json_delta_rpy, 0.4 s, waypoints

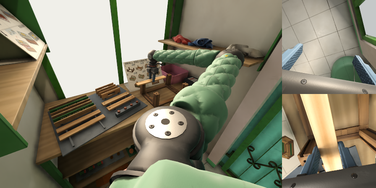R 279 -995 181, 0 0 -100, -76 65 0, 39. L 457 466 51, 6 16 -98, 25 -96 -15, 110. Base. Head -72 34. Camera 81 -86 659, 26 -78 -56, -95 -31 0

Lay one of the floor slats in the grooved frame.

{"right": {"position": {"x": -53.2, "y": -106.0, "z": -12.2}, "rotation": {"roll": -0.6, "pitch": 0.1, "yaw": -1.2}, "grip": 0.27}, "left": {"position": {"x": 0.0, "y": -0.1, "z": -0.2}}}
